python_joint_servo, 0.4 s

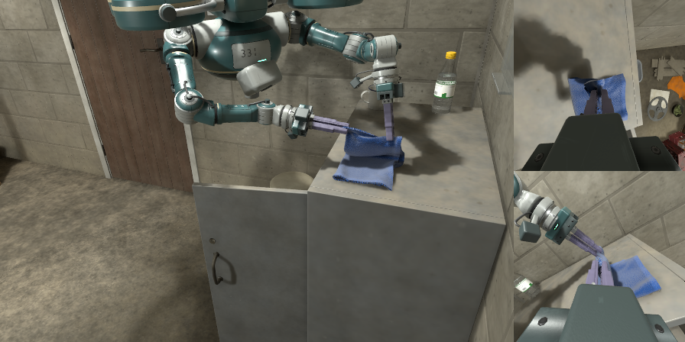R joints 53 13 -89 91 -34 -32 128, 426 146 1019, 68 73 -12, 55 -60 -58, 4. L joints 70 37 -55 70 61 -85 67, 502 243 1005, 34 -6 -94, 63 -73 28, 7. Torso joints 609. Camera 1237 -397 1435, -82 29 -49, 36 93 -7
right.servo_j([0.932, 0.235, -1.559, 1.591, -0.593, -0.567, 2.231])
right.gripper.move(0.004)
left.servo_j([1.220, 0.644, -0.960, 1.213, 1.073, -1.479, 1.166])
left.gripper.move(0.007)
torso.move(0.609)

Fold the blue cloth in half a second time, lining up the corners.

right.servo_j([0.805, 0.253, -1.401, 1.477, -0.606, -0.407, 2.428])
right.gripper.move(0.000)
left.servo_j([1.184, 0.574, -0.965, 1.125, 1.033, -1.367, 1.158])
left.gripper.move(0.006)
